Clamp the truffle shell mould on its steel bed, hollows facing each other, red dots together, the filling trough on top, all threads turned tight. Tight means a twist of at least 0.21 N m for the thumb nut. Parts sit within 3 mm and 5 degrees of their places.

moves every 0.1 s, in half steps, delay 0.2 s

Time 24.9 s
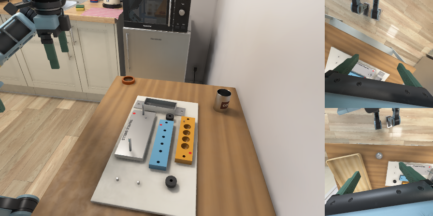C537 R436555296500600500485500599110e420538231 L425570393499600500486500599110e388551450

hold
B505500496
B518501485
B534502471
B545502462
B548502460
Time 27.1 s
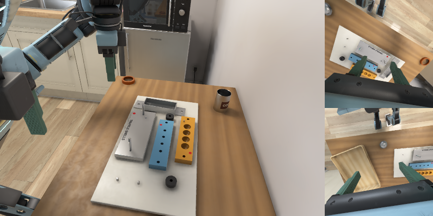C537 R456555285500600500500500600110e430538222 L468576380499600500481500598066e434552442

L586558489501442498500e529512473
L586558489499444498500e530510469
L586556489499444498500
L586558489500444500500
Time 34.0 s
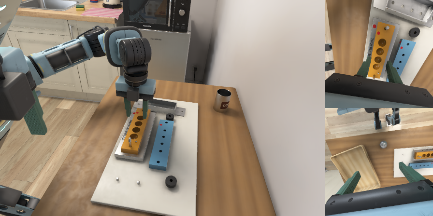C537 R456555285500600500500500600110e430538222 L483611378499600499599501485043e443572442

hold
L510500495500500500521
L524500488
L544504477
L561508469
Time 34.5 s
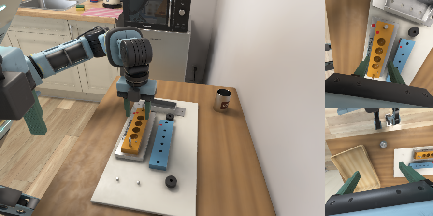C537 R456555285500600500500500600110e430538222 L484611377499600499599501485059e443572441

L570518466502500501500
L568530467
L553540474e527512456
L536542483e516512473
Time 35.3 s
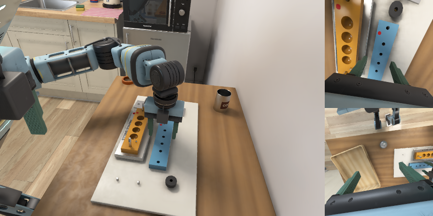C537 R456555285500600500500500600110e430538222 L505622367499600500599501485064e455576424

hold
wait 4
L500508500
L500518500
L500528500
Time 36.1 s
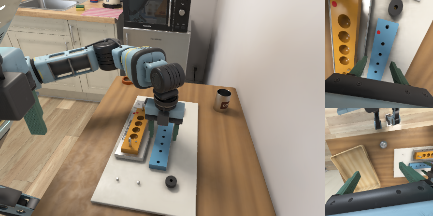C537 R456555285500600500500500600110e430538222 L505623366499600500599501485064e455577424

L500534500
L500528500
L500516500
L500506500
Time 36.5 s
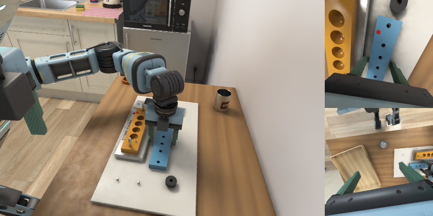C537 R456555285500600500500500600110e430538222 L505630366499600500599501485064e455580424

hold
L500500500500500500479
hold
hold
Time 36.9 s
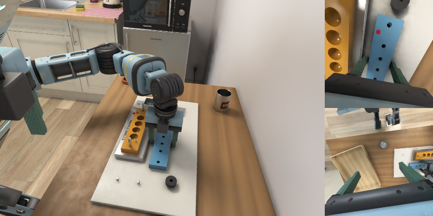C537 R456555285500600500500500600110e430538222 L505630366499600500599501485064e455581424

hold
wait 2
L500488500
L500470500
L498444501
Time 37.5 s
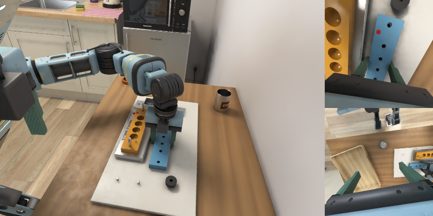C537 R456555285500600500500500600110e430538222 L505630366499600500599501485052e455581424

L493426502e494460500
L476418510e488458511
L457426519e477464529
L437452530e470476546
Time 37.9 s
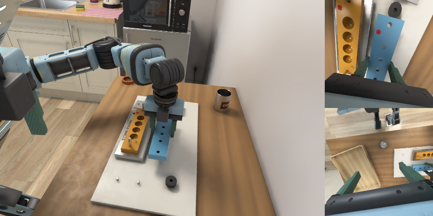C537 R456555285500600500500500600110e430538222 L504618367499600500599501485052e454575424

L425480537
L430496534
L444502528
L464510517
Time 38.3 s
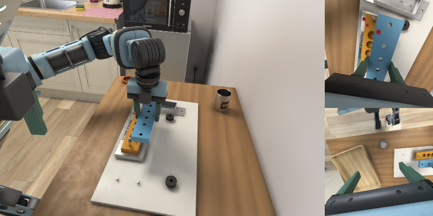C537 R456555285500600500500500600110e430538222 L488609375500600500599500485052e446571437

L481512509
L493508502
hold
L500500500
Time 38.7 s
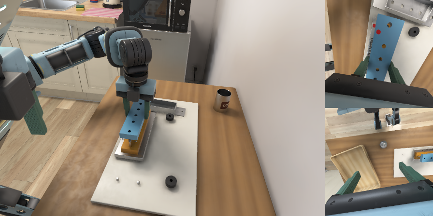C537 R456555285500600500500500600110e430538222 L483611377499600500599501485052e444572441

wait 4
L500500500
L500502500
L500506500
L500508500
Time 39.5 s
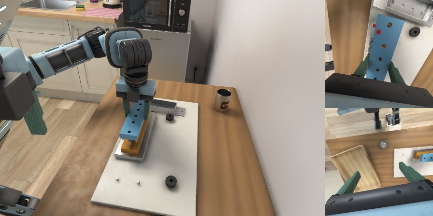C537 R456555285500600500500500600110e430538222 L483611377499600500599501485052e444573441

L500512500
L500516500
L500526500
L500536500e499510504
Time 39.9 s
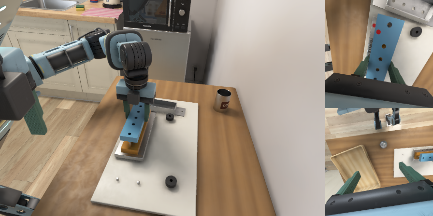C537 R456555285500600500500500600110e430538222 L483614377499600500599501485052e444574441

L500532500
L500522500
L500512500
L500504500
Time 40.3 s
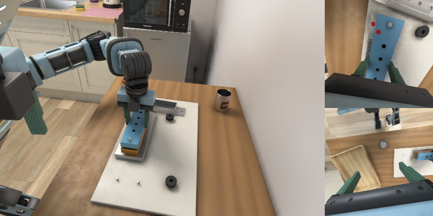C537 R456555285500600500500500600110e430538222 L483620377499600500599501485052e443576442

hold
hold
L500502500500500500512
hold
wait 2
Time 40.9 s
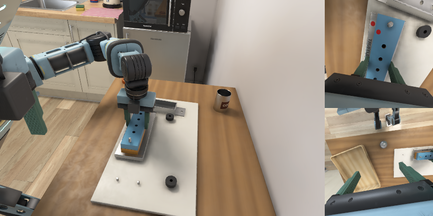C537 R456555285500600500500500600110e430538222 L483622377499600500599501485063e443577442

L498492499
L498478499
L502456507500492500500
L510434517500478500503
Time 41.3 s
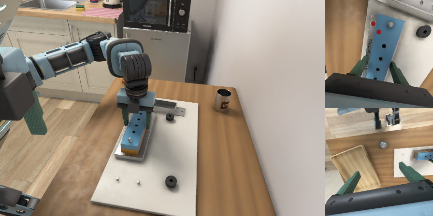C537 R456555285500600500500500600110e430538222 L483621377499600500599501485064e443577442

L517438534500456500500
L526468555500430500500e481478515
L531492567500414500500
L534502570500408500500
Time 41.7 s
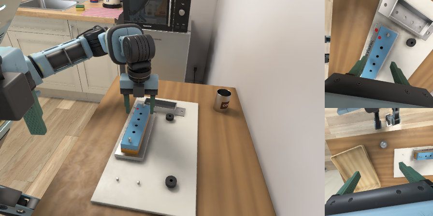C537 R456555285500600500500500600110e430537222 L487609385499600500598501518067e441571444

L534506570500408500500
L534504570502410501500
L534510570502414501500e486500513
L534524570500420500500e488506513
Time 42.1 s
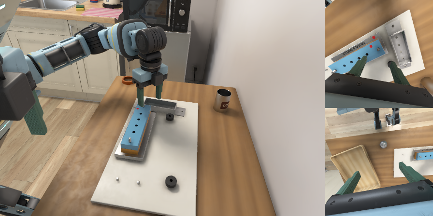C537 R456555285500600500500500600110e430537222 L493609398499600500570501572067e438572447

L530540563500440500500e490512512
L524552548501466498500e492520512
L516548532501486498500
L510534517
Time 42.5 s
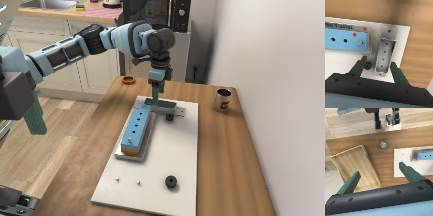C537 R456555285500600500500500600110e430538222 L501617413499600500523500597067e435575450

L504522507
L501508502
hold
hold
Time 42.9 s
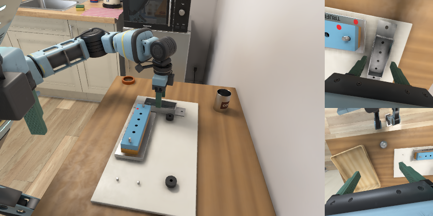C537 R456555285500600500500500600110e430538222 L502622416499600500521500598067e435577451

L500500500
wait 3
L500510500
L499520502
L499528502
L500532500
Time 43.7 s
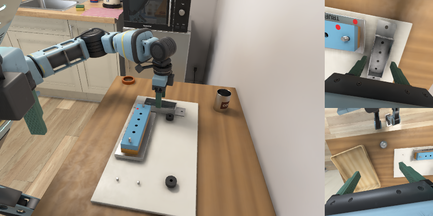C537 R456555285500600500500500600110e430538222 L502623416499600500522500598067e435577451

L500528500
L500518500
hold
L500502500
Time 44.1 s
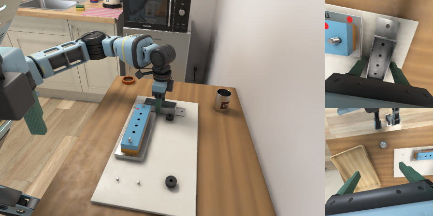C537 R456555285500600500500500600110e430538222 L502630416499600500522500598067e435580452

L500500500500500500476
hold
hold
hold
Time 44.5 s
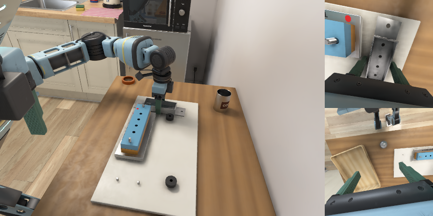C537 R456555285500600500500500600110e430538222 L502631416499600500522500598052e435581452

hold
hold
L500486500
L500468500
L499440498500502500500e504472495
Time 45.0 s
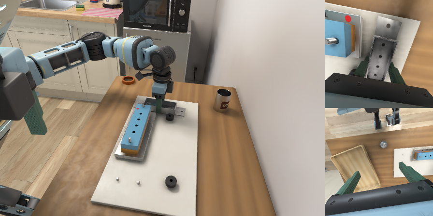C537 R456555285500600500500500600110e430538222 L502630416499600500522500598052e435580452

L496420493500508500500e503462490
L488416476500526500500
L479430459502544501500
L474458447502558501500
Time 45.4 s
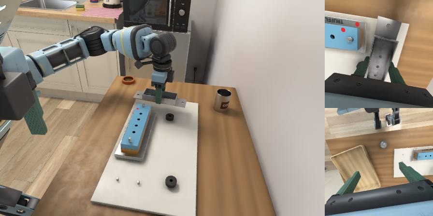C537 R456555285500600500500500600110e430538222 L502617415499600500527500596052e435575451

L471486442499566502500
L472498438498568501500e509494490
L472500438500568500500
L470500437500568500500
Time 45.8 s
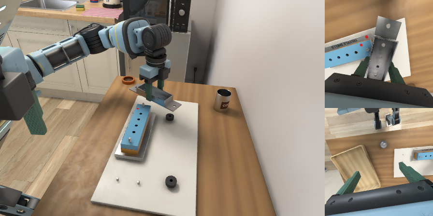C537 R456555285500600500500500600110e430538222 L496609403499600501567500574052e437572448

L470502437499570502500
L470500437499570502500
L471500440498566499500e516496482
L473500449498558499500e513494483
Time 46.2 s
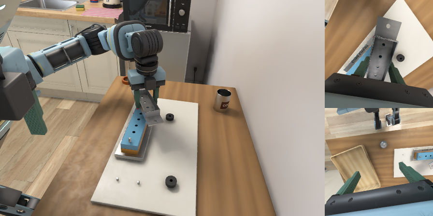C537 R456555285500600500500500600110e430538222 L489609389498600501595501530052e439572445

L479502459500548500500e513498485
L487508471500530500500
L494512484500516500500
L497510495
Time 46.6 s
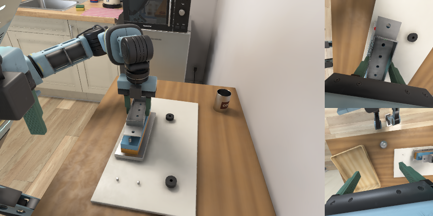C537 R456555285500600500500500600110e430538222 L483610379499600501599501489052e443571442

hold
L500498500
hold
hold
hold
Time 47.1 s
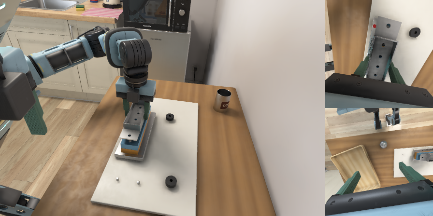C537 R456555285500600500500500600110e430537222 L483611377499600501599501485052e443572441

hold
L500500500
L500502500
L501506498
L501510498
L500512500
L500516500
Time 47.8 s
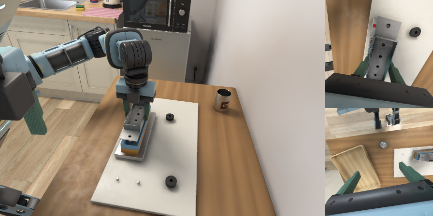C537 R456555285500600500500500600110e430537222 L483612377499600501599501485052e444572441

L500516500
L500516500
L500510500
L500504500
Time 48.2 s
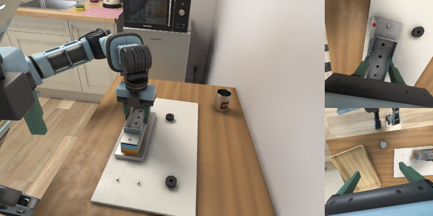C537 R456555285500600500500500600110e430537222 L483616377499600501599501485052e444575441

hold
L500500500
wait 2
L500500500500502500512
hold
L500500500500500500500
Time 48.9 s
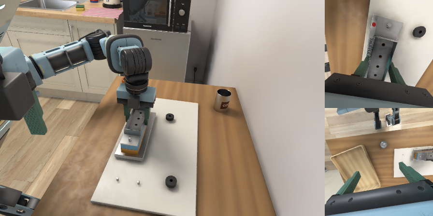C537 R456555285500600500500500600110e430537222 L483617377499600500599501485052e444575441

hold
L500492500
L500476500
L501450498500498500482
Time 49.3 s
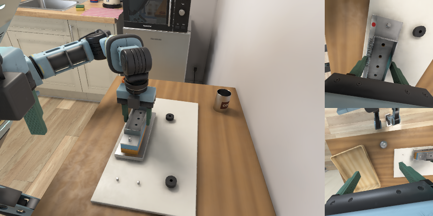C537 R456555285500600500500500600110e430537222 L483616377499600500599501485064e444575441

L502426492e502460484
L515436471500490500500
L534482439500476500500
L548518418500466500500
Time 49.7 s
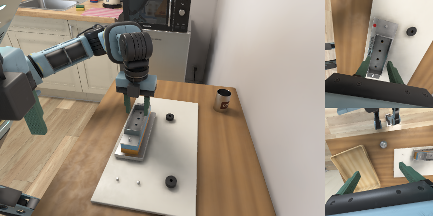C537 R456555285500600500500500600110e430538222 L484603374499600500599501488046e445568437

L552534413500464500500
L552534413500464500500e542500412
L552536413500464500500e536502410
L552534413501464498500e530508409
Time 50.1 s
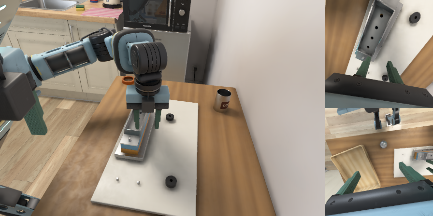C537 R456555285500600500500500600110e430538222 L494608358498600500599502511046e453568424

L550536412501464498500e526510403
L548536418501468498500
L541538430498478499500
L531536451498486499500
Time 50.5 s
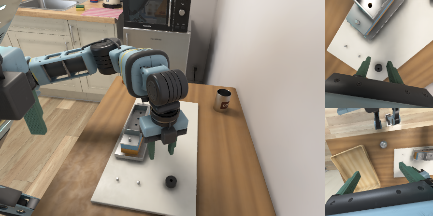C537 R456555285500600500500500600110e430538222 L504616339498600501593501538046e459569403

L521528471
L511518484
hold
L501502498
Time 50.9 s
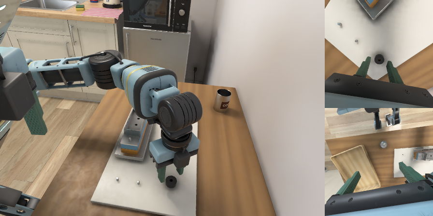C537 R456555285500600500500500600110e430538222 L510622329498600500589501546046e461574388

hold
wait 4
L500506500
L502514501
L502522501501500498500
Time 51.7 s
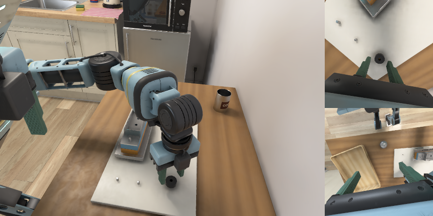C537 R456555285500600500500500600110e430538222 L510623329499600500589501545046e461574387

L502524501
L502518501
L500512500
hold
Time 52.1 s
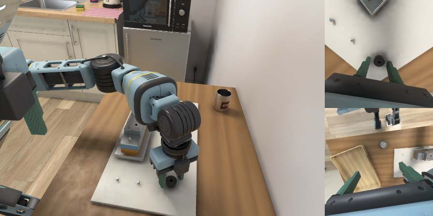C537 R456555285500600500500500600110e430538222 L511628329499600500589500545046e462577388

L500502500
L500500500500500500476
hold
hold
